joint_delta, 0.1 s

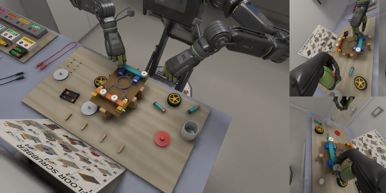R joints 66 42 -64 120 66 -72 21, 429 -66 959, 0 0 -100, 62 78 0, 15, tips 7 33 123, 23 60 125, 6 65 125, -10 41 57, -21 41 52. L joints 78 62 -61 114 89 -73 7, 455 202 1045, -1 0 -100, -71 71 1, 0, tips 16 -40 105, 19 -51 107, 7 -44 68, -10 -41 60, -22 -40 55. Torso joints 411. Base. Camera 912 334 1639, -47 -26 -85, -51 86 2

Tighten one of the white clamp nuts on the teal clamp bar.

R499490495524429459626485t515534484i497484493m499481491r499501499l500500500 L500499500499500500500500t501499499i500502499m500500500r500500500l501500500 B500500500
